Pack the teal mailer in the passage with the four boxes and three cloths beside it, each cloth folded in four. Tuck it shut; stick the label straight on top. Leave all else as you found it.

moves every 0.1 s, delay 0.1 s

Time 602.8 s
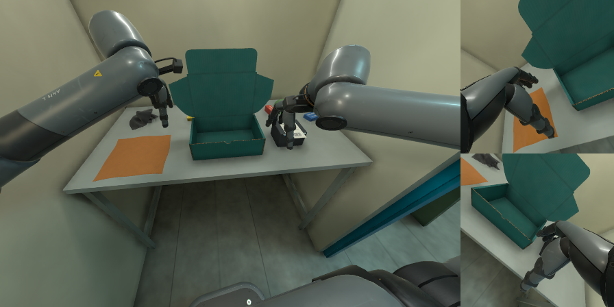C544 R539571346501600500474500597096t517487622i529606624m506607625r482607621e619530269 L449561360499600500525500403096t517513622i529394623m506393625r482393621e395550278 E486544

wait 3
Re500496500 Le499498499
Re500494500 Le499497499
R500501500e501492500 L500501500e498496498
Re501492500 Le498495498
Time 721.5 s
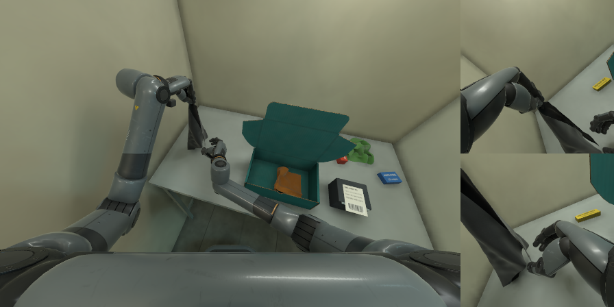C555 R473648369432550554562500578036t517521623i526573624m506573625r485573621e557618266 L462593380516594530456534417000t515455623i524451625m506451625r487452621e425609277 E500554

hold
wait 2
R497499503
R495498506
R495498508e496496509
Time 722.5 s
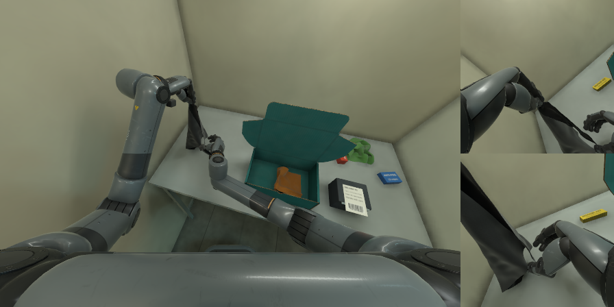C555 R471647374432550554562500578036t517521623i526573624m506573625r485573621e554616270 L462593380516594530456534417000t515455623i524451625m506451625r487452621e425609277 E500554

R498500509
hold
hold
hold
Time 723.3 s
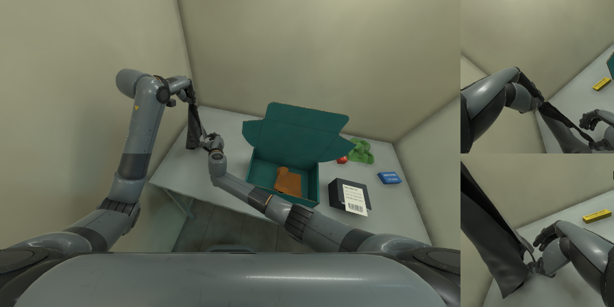C555 R470647377432550554562500578036t517521623i526573624m506573625r485573621e552615273 L462593380516594530456534417000t515455623i524451625m506451625r487452621e425609277 E500554

hold
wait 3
R499500499t500503500i500497500m500497500r500497500
R499500498t500507499m500498500r500495500
R499500497t500502500i500499500r500497500
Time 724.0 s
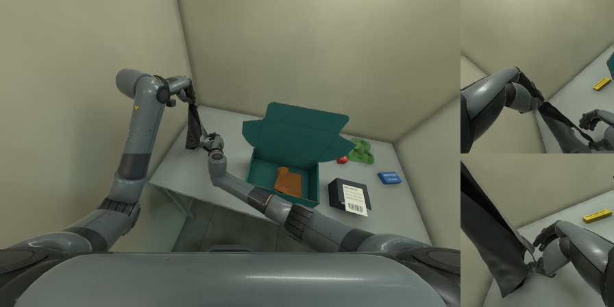C555 R470647376432550554562500578035t517521623i526573624m506573625r485573621e552615273 L462593380516594530456534417000t515455623i524451625m506451625r487452621e425609277 E500554

R498499497t500504500i500496500m500495500r501494500
R498499498
R498499498t500503500i500496500m500495500r501494500
R499500498t500503500i500496500m500495500
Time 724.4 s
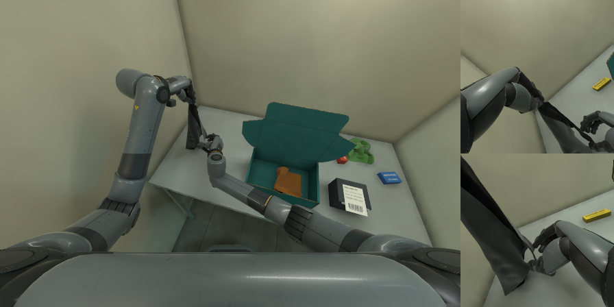C555 R469647375432550554562500578025t517526623i525568624m506568625r486566621e552615272 L462593380516594530456534417000t515455623i524451625m506451625r487452621e425609277 E500554

R499500497t500503500i500496500m500496500
Rt500503500i500496500m500497500
Ri500499500r500497500
Rt501512497i500494499m500496499r500495500
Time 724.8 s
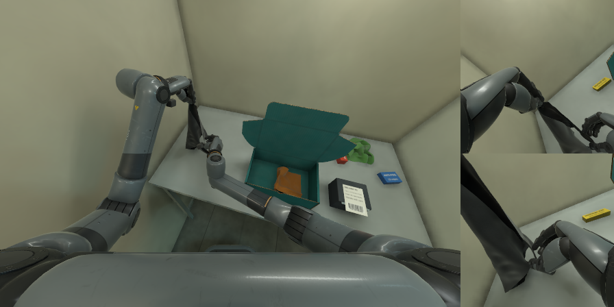C555 R469647374432550554562500578017t517529623i525564624m506563625r486563621e552615272 L462593380516594530456534417000t515455623i524451625m506451625r487452621e425609277 E500554

Rt500501500i500499500m500499500r500499500
Rt501510497i500494498m500497499r500497500
Rt499496502i500502501m500502501r500503500
Rt500500502i500498501m500496501r501494500
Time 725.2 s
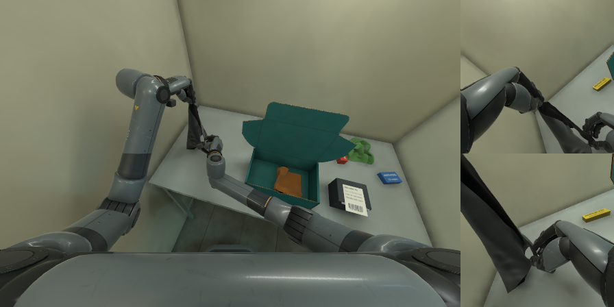C555 R469647374432550554562500578009t517535622i525560624m506561624r486560621e552615272 L462593380516594530456534417000t515455623i524451625m506451625r487452621e425609277 E500554

Rt499499502
Rt500504500i500495500m500494500
Rt500506500i499494500m500494500r501494499
Rt500506500i499494500m500494500r501494499
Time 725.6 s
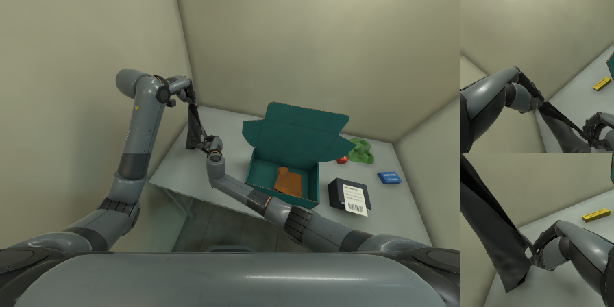C555 R469647374432550554562500578005t517536624i524558625m506557625r487554621e552615272 L462593380516594530456534417000t515455623i524451625m506451625r487452621e425609277 E500554

Rt500505500i499494500m500494500r501494500
Rt500507500i499493499m500494499
Rt501510498m500496498
Rt503523492i499486495m500492496
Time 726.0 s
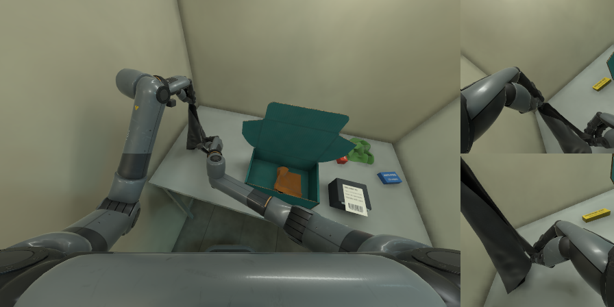C555 R469647374432550554562500578000t516538625i524554626m506552626r487548621e552615272 L462593380516594530456534417000t515455623i524451625m506451625r487452621e425609277 E500554

Rt505536483i498479491m500487493
Rt506540479i498477489m500485493
hold
hold
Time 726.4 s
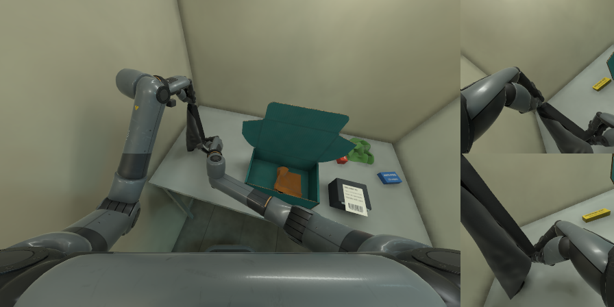C555 R469647374432550554562500578000t515541625i524551625m506552626r487547621e552615272 L462593380516594530456534417000t515455623i524451625m506451625r487452621e425609277 E500554

hold
Rt508536481m500484491
Lt502502501i500498500m500498499r500497500
hold
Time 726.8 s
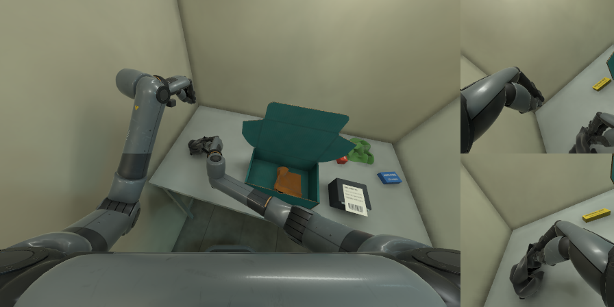C555 R469647374432550554562500578000t513543624i524549624m506553627r487547621e552615272 L462593380516594530456534417000t515455623i524451625m506451625r487452621e425609277 E500554

hold
Rr500495497 Lt502491497i500506498m500502499
Lt502490496m500503498
R500500500 Lt502494498i500505498m500502499
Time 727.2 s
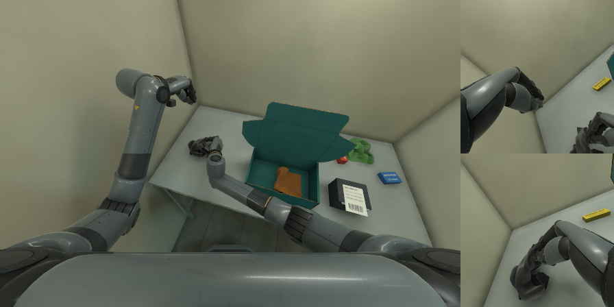C555 R469647374432550554562500578000t513544623i524549624m506554628r487546621e552615272 L462593380516594530456534417000t516457624i524448625m506449625r487449621e425609277 E500554

Lt501499499i500502499m500500499
Lt501500499i500501499
Lt501499499
Lt501497499i500502499m500501500
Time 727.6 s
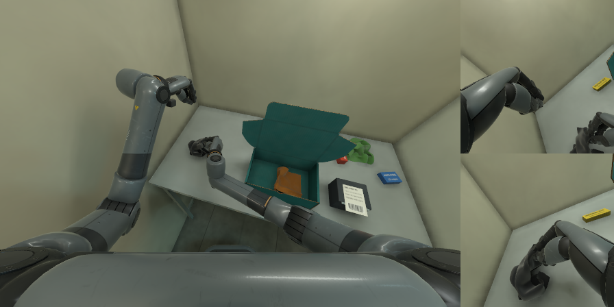C555 R469647375432550554562500578000t513544623i524549624m506554628r488543619e552615272 L462593380516594530456534417000t516458623i524448625m506449624r487449621e425609277 E500554

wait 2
R503496499499498497500 L493504494500498500500t500499499i500501500m500499500r500498500
R507490497498496494500 L484509486501495500500t500501500i500499500
R509486496498494492500 L478511480501494500500t500509500i501492500m500492500r499492500
R508484495498493491500e518498504 L477512479501494499500t500509500i501491500m500497500r500495500
